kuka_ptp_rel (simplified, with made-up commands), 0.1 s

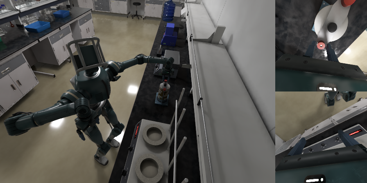R joints 7 114 26 126 -50 99 -136, 274 -314 343, 0 0 -100, 0 100 0, 110. L joints 83 71 -68 78 84 -104 125, 461 509 213, 1 0 -100, -87 -49 -1, 37. Torso joints 427. Base. Camera 690 -592 1070, -31 66 -69, 89 46 4

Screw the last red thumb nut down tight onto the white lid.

L: PTP_REL {A1 -0.60, A2 -0.15, A3 0.69, A4 -0.03, A5 -0.37, A6 -0.25, A7 12.23}
